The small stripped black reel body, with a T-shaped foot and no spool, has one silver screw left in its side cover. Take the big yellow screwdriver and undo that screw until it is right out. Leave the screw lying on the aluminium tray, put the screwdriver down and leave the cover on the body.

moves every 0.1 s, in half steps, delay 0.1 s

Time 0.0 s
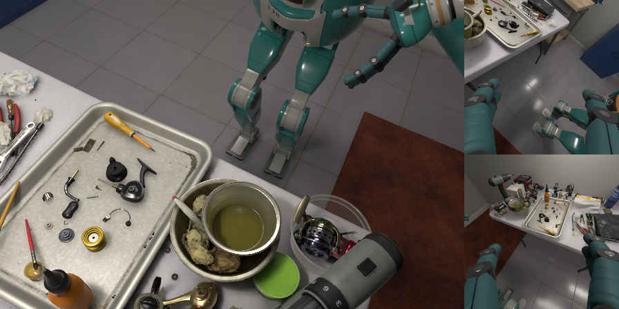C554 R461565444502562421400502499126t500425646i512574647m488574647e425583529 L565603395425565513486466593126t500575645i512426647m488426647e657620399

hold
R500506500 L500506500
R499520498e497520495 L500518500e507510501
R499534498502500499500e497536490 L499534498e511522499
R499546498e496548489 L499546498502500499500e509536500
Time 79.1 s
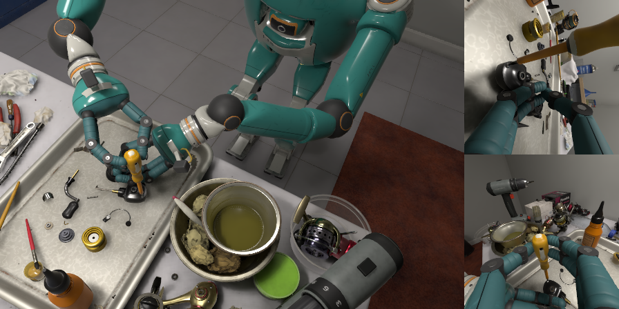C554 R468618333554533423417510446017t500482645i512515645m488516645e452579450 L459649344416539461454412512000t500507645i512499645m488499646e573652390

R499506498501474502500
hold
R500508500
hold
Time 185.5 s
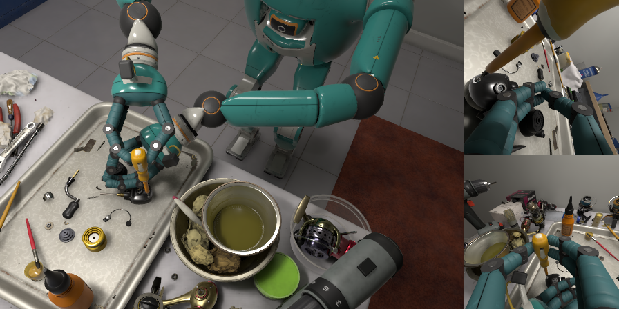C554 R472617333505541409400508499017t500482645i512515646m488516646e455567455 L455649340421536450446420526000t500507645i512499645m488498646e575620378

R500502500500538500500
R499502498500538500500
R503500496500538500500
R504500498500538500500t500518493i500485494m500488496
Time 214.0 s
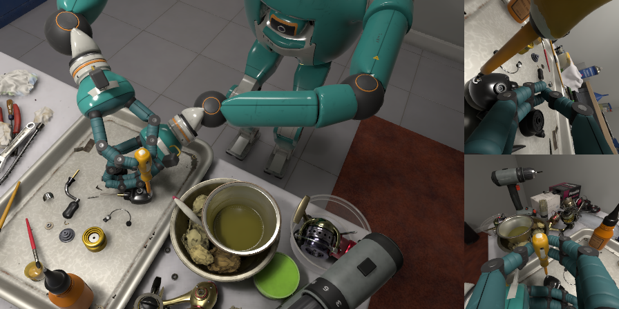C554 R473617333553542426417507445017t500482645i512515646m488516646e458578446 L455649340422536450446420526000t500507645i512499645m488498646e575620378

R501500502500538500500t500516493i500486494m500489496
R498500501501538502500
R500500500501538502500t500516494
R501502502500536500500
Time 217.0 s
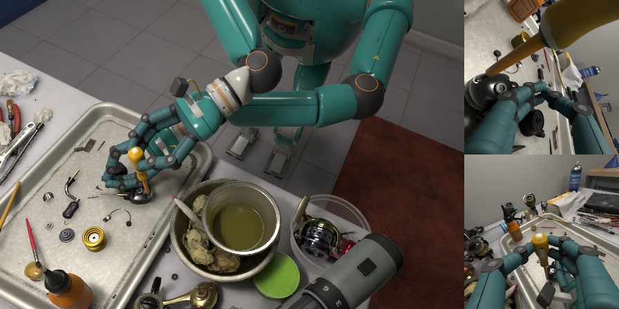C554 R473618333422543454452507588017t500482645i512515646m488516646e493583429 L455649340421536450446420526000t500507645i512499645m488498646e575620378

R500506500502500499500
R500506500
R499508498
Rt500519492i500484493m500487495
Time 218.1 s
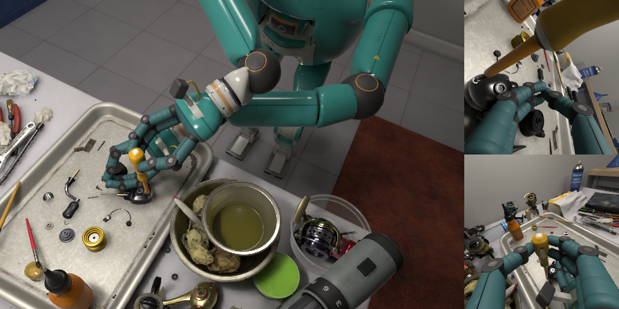C554 R473618333424543451448507585017t500482645i512515646m488516646e490582430 L455649340421536450446420526000t500507645i512499645m488498646e575620378

R495508503502460499500
R494508501502460499500
R496508500504460498500
R496508502502460499500
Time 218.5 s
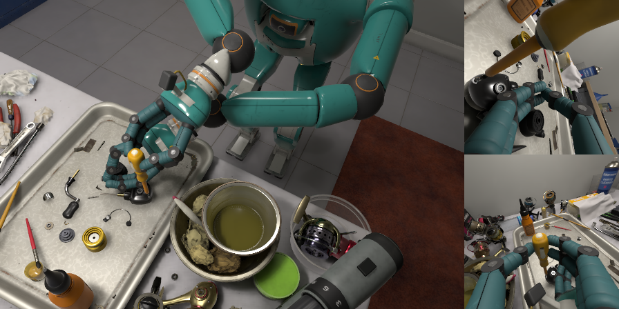C554 R472618333442543431426507567017t500482645i512515646m488516646e475573438 L455649340421536450446420526000t500507645i512499645m488499646e575621378

R496508502502460499500
R494508501502460499500
R496508500502460499500
R496508500502460499500e443516534
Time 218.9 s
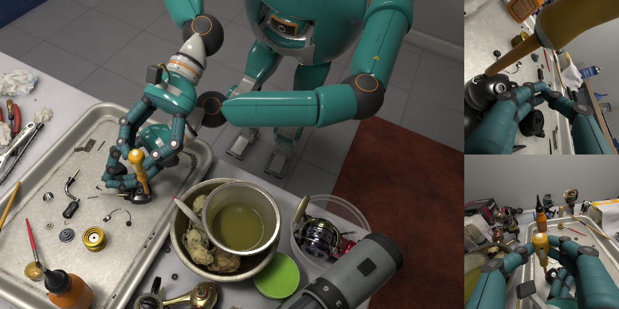C554 R472618333464543417410507543017t500482645i512515646m488516646e463571446 L455649340421536450446420526000t500507645i512499645m488499646e575621378

R496508500502460499500e445522533
R493508499502460499500e457514530
R495510498502460499500e474502523
R497510499502460499500e492486518
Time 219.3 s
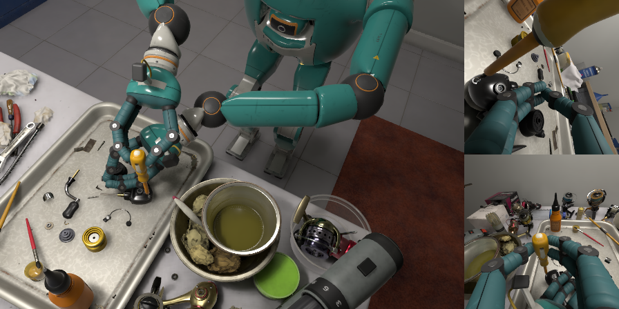C554 R472618333490543410401507515016t500482645i512515646m488516646e452574453 L455649340421536450446420526000t500507645i512499645m488499646e575621378

R497512499502460499500e522462506
R495512498500466500500e556444490
R494508497500474500500e561452482
R495506498501478502500e537480484
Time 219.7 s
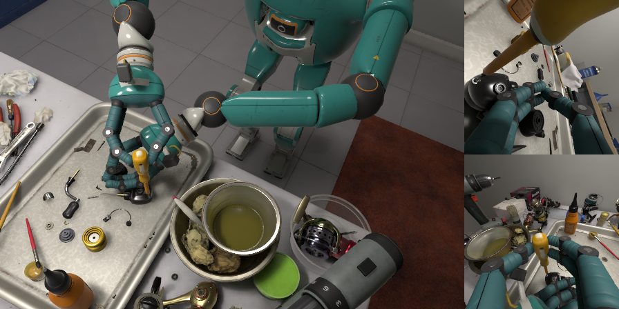C554 R473618333515543411401508486016t500482645i512515645m488516646e456566454 L455649340421536450446420526000t500507645i512499645m488499646e575621378

R496506500503472501500e512506484
R497506499502466499500
R498506496502462499500e491538480
R498506496500460500500e484554475
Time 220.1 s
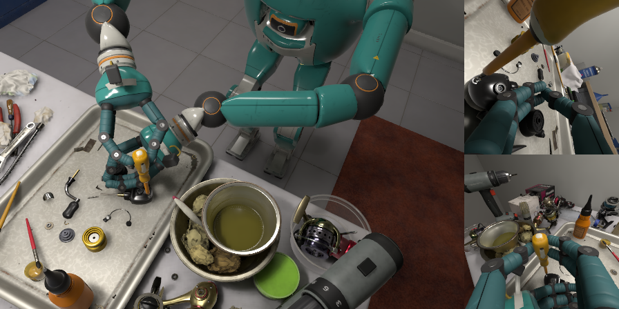C554 R472618333533543416406507466016t500482645i512515645m488516646e461566451 L455649340421536450446420526000t500507645i512499645m488499646e575621378

R496506497500460500500e487562473
R499506498503460501500
R499508498503470501500
R500508500
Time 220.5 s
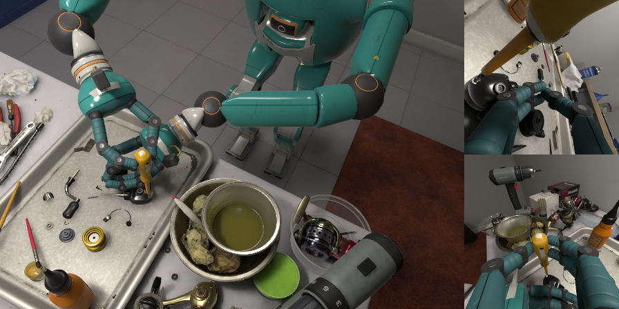C554 R473618333556543429420507441016t500482645i512515645m488516646e459578444 L455649340421536450446420526000t500507645i512499645m488499646e575621378

hold
hold
hold
R500502500 Lt500497500
R499496498502502499500
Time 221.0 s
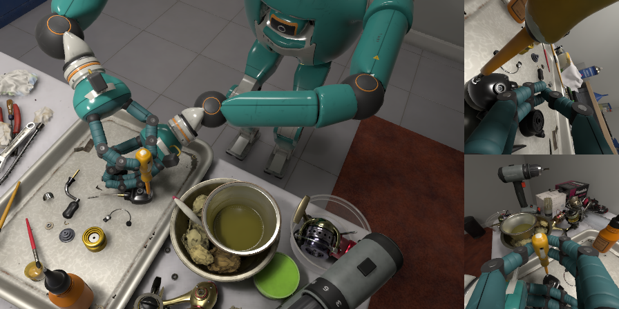C554 R473618333560543433423507436016t500482645i512515645m488516646e460581442 L455649340421536450446420526000t500507645i512499645m488499646e575621378

R499496498502516499500e485474522 Lt500497499
R500496500500530500500t500518493i500485494m500488496 Lt500498499
R501494502498536501500t500517493
R501498502500538500500t500516494i500486495m500489497
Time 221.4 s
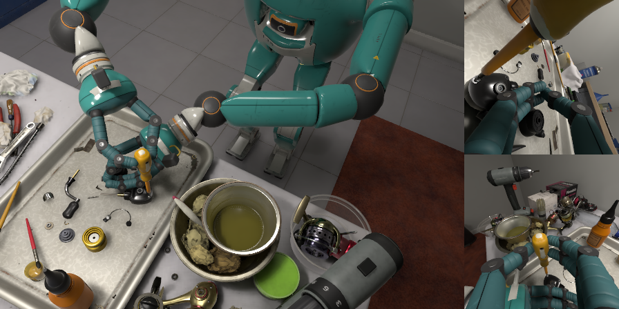C554 R473617333549543425415507448017t500482645i512515646m488516646e458576447 L455649340422536450446420526000t500507645i512499646m488498646e575620378

R501500502500538500500m500489496
R500500500500536500500
R500502500501536502500
R500502500501538502500
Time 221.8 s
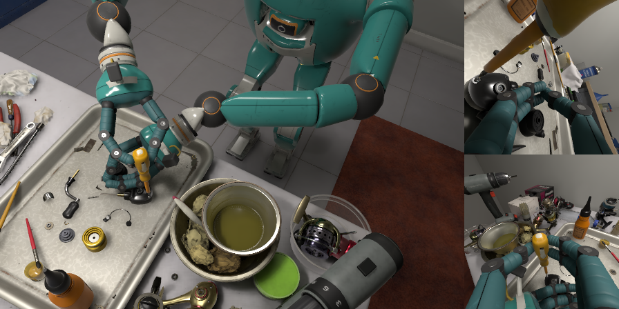C554 R472617333527543414404508474017t500482645i512515646m488516646e457567453 L455649340421536450446420526000t500507645i512499646m488498646e575621378

R503500501500538500500
R502500499500538500500e504498498
R502500499500538500500
R502504499500538500500e498518488
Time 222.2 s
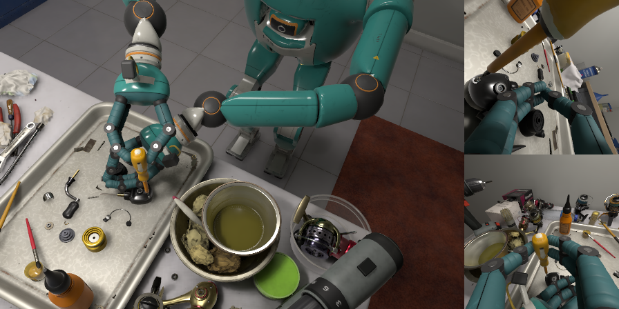C554 R472617333501543410400507503017t500482645i512515646m488516646e458564454 L455649340421536450446420526000t500507645i512499646m488498646e575621378

R502502499500538500500e499524482
R499502498500538500500e507526476
R504500498500536500500e512526473
R504502498501536502500e520528466
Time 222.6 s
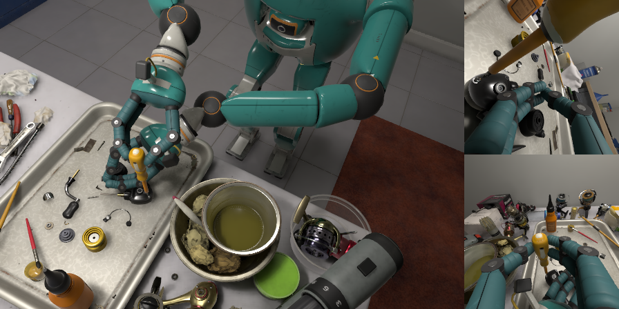C554 R472617333476544413405508531017t500482645i512515646m488516646e459568450 L455649340421536450446420526000t500507645i512499645m488498646e575621378

R503502496501538502500
R503502496500538500500
R504500498500538500500
R504500498500538500500
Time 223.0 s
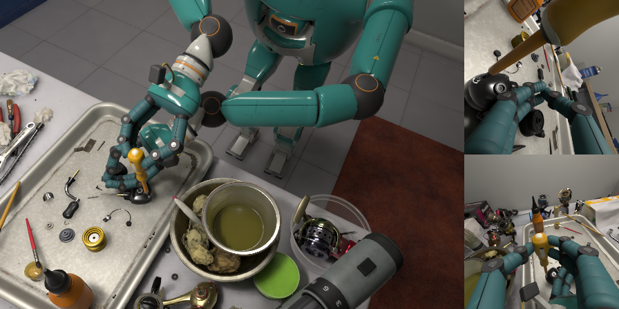C554 R472617333452544424417507556017t500482645i512515646m488516646e466572443 L455649340421536450446420526000t500507645i512499645m488498646e575621378

R503500496498538501500
R503500496498538501500
R504500495501538502500
R505502497501536502500
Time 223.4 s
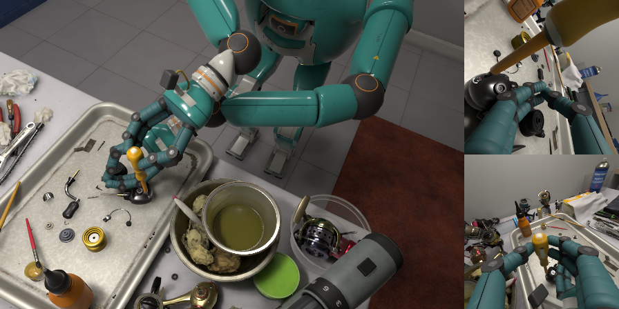C554 R473617333433544440437508577017t500482645i512515646m488516646e479576435 L455649340422536450446420526000t500507645i512499645m488498646e575620378

R504504498500528500500
R502502499500518500500
hold
R501502497498502501500
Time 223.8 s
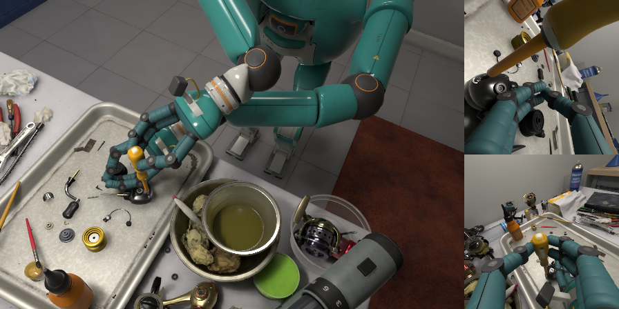C554 R473617334423544454452507587017t500482645i512515646m488516646e492583430 L455649340422536450446420526000t500507645i512499645m488498646e575620378

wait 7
Li500499500
hold
hold
Lt500499499
hold
Lt500498499
R497502499502500499500 Lt500498499
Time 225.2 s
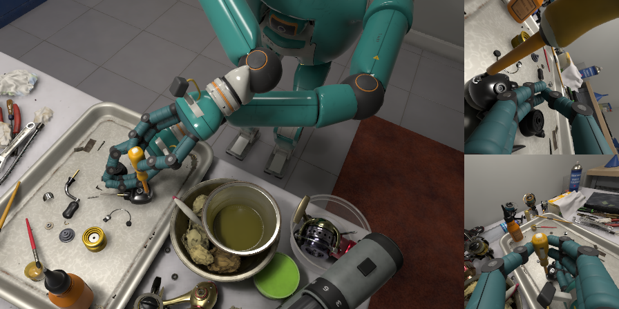C554 R473617333422543454452508588017t500482645i512515646m488516646e492583429 L455649340421536450446420526000t500507645i512499645m488498646e575621378

hold
R497502499501500497500
R500504500501500497500
hold
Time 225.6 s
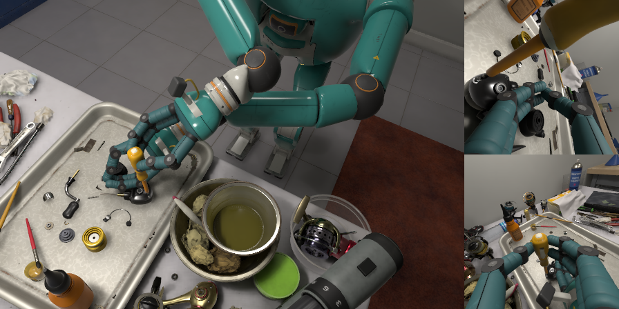C554 R473618333423545454452508588017t500482645i512515646m488516646e492583429 L455649340421536450446420526000t500507645i512499645m488498646e575621378

R499506498
R499506498
R499508498
Rt500519492i500484494m500487495
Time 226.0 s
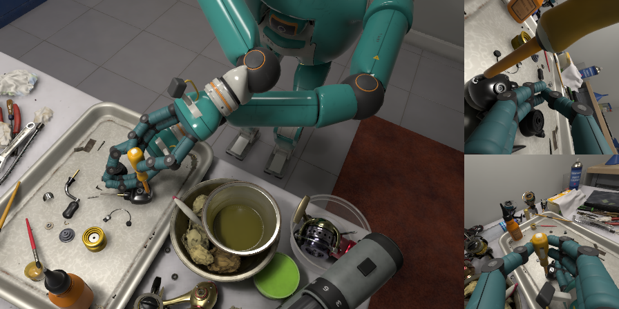C554 R473618333423545454452508588017t500482645i512515646m488516646e492584429 L455649340421536450446420526000t500507645i512499645m488498646e575621378

Rt500521490i500483492m500485494
Rt500524488i500481491m500484493
Rt500523489
hold
R499508498502496499500
R497508499502482499500
R496508502502468499500
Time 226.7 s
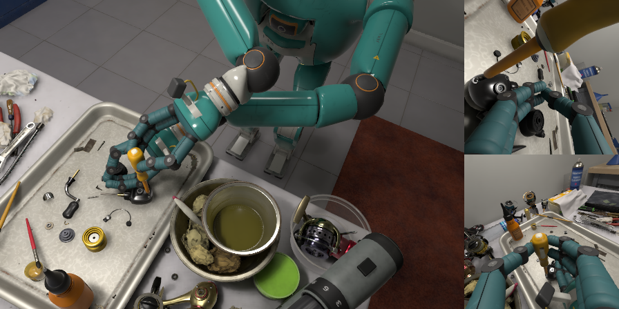C554 R473618333424545452450507586016t500482645i512515645m488516646e491583430 L455649340421536450446420526000t500507645i512499645m488498646e575621378

R495508503502462499500
R496508500502460499500
R496508500502460499500
R495508503502460499500
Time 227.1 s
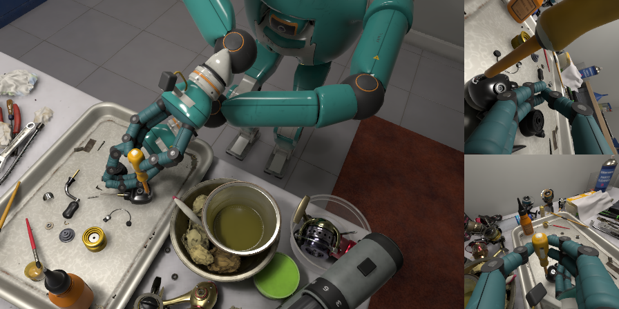C554 R473618333440544433428507569016t500482645i512515645m488516646e477576436 L455649340421536450446420526000t500507645i512499645m488498646e575621378

R495508503501460497500e439486538
R496508500501460497500e445490537
R496508500502460499500
R494508501502460499500
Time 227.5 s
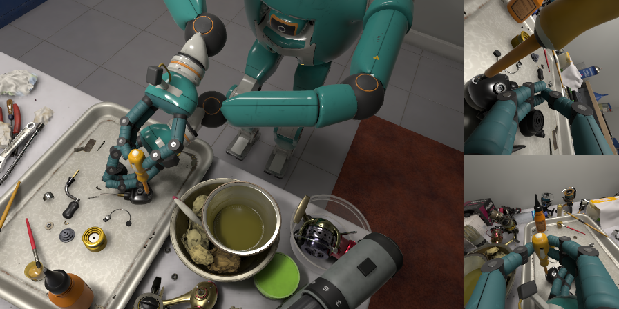C554 R472618333462545419411508545016t500482645i512515645m488516646e464573444 L455649340421536450446420526000t500507645i512499645m488498646e575621378

R494508501502460499500
R496508500502460499500
R497510499502460499500
R496510500503460501500
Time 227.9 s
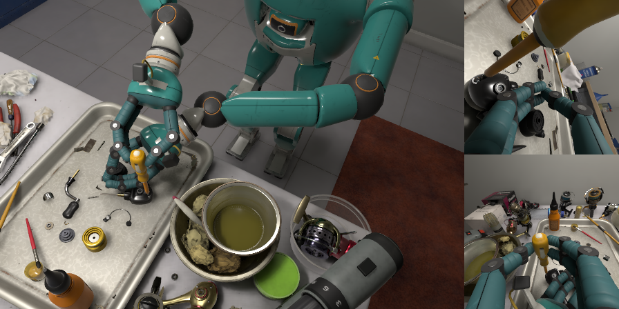C554 R472618333487545412402508518016t500482645i512515645m488516646e454574451 L455649340421536450446420526000t500507645i512499645m488498646e575621378

R496510500503466501500
R497510499502470499500e491500509
R495510498500474500500e490504508
R495510498500478500500e487514505
